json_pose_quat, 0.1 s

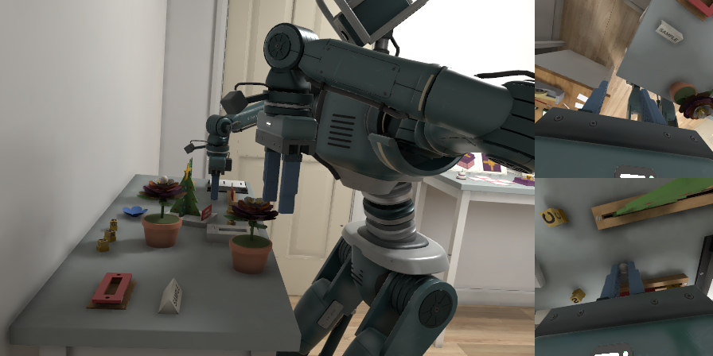R 273 -435 24, 0 0 -100, -17 -98 0, 15. L 339 304 207, 0 0 -100, 4 -100 0, 55. Base. Camera 564 918 367, -31 -93 -20, -95 30 9
{"right": {"position": [0.273, -0.435, 0.024], "rotation": [0.000, 0.996, -0.087, -0.001], "gripper": 0.015}, "left": {"position": [0.339, 0.304, 0.207], "rotation": [0.002, -1.000, -0.020, 0.001], "gripper": 0.055}, "base": [0.000, 0.000, 0.000]}

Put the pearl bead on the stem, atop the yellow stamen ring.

{"right": {"position": [0.274, -0.423, 0.056], "gripper": 0.013}}
